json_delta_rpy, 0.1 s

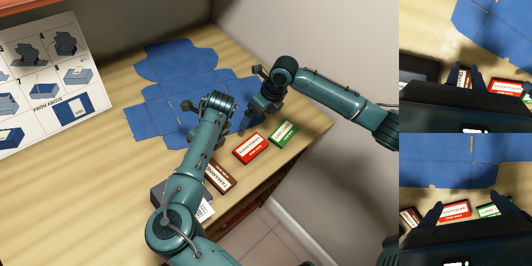R 603 -89 66, 7 3 -100, 24 -97 -1, 110. L 563 120 58, 7 2 -100, 23 -97 0, 26. Base. Camera 201 405 758, 48 -35 -80, -43 -89 13

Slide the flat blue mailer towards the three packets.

{"right": {"position": {"x": 0.5, "y": 0.1, "z": -4.1}}, "left": {"position": {"x": 0.2, "y": -0.3, "z": -4.0}}}
